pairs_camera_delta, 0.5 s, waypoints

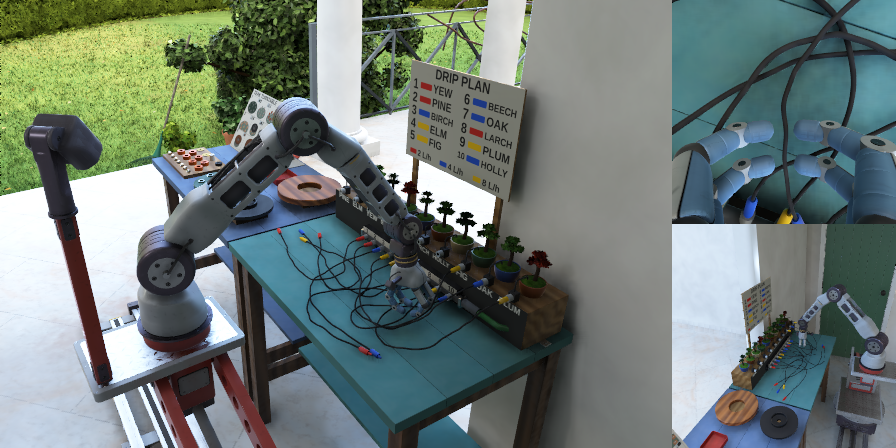R 204 235 1497, 15 91 39, -77 -14 62, 17, tips 19 -16 131, 18 17 131, -18 17 130, -18 -17 130. Base. Camera 915, 0 -89 -46

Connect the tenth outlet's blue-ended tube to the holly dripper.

position x=-5 y=+14 z=-1 rotation rx=-0.2 ry=+0.8 rz=+1.7 grip=-2 thumb thumb_x=+0 thumb_y=+1 thumb_z=+0 index index_x=+0 index_y=-2 index_z=+0 middle middle_x=+0 middle_y=-2 middle_z=+0 ring ring_x=+0 ring_y=+2 ring_z=+0 | base forward=+0 left=+0 turn_left=+0.0
